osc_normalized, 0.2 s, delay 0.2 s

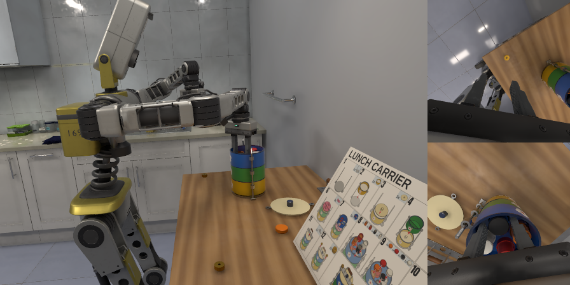R 480 20 170, 0 0 -100, -74 67 1, 43. L 310 280 279, 1 0 -100, 72 -70 0, 43. Base. Camera 330 -1062 481, 4 97 -24, 100 -6 -6

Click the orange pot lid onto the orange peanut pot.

[0.000, -0.014, 0.131, 0.000, 0.000, 0.000, 0.22, 0.000, 0.000, 0.000, 0.000, 0.000, 0.000, 0.22, 0.000, 0.000, 0.000]
